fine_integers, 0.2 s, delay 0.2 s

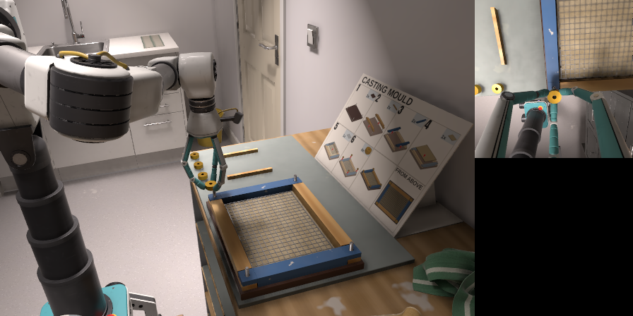R 448 -209 943, 0 1 -100, -55 -83 0, 23, tips 0 -17 199, 16 9 200, -15 9 199. Base. Camera 315 -1049 1459, 21 86 -47, 96 -27 -6
44820,-20865,94314,-30039,9039,39,2293,0,-1713,19873,1637,935,19962,-1517,892,19906,0,0,0

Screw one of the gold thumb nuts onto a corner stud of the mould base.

45516,-20793,93394,-30262,8457,45,828,0,-486,19519,-257,-180,19174,259,58,19216,4,5,-1
